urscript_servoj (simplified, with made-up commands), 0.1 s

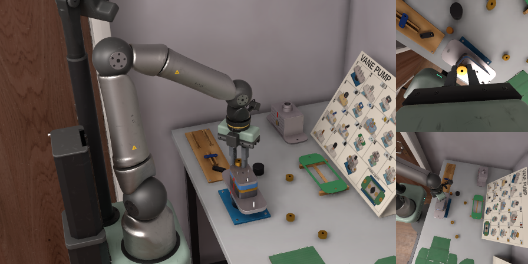R joints 52 -16 63 132 17 57 137, 335 101 991, 0 0 -100, 69 -72 0, 24. Torso joints 461. Base. Camera -107 -1229 1993, 20 82 -54, 96 -27 -5
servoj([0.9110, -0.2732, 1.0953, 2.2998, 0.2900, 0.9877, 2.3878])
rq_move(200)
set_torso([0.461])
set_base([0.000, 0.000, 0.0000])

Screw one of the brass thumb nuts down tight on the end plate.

rq_move(165)
set_base([0.000, 0.000, 0.0001])
